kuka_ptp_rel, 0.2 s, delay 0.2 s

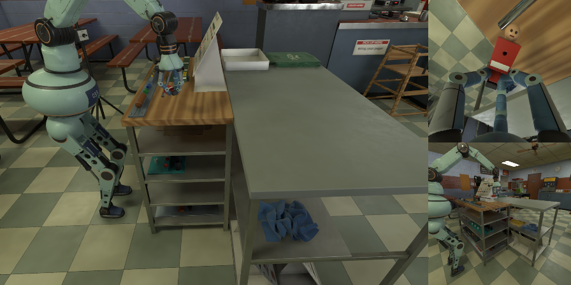R joints 27 38 81 2 49 -50, 525 -276 949, 6 -6 -100, 93 38 4, 10, tips 0 -23 146, 10 5 142, -1 5 144. Torso joints 286. Base. Camera 645 -1222 1332, 3 83 -56, 100 -4 0

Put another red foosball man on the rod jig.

PTP_REL {A1 -0.44, A2 -0.29, A3 2.31, A4 -0.04, A5 -2.23, A6 -15.14}
GRIP(0.0)
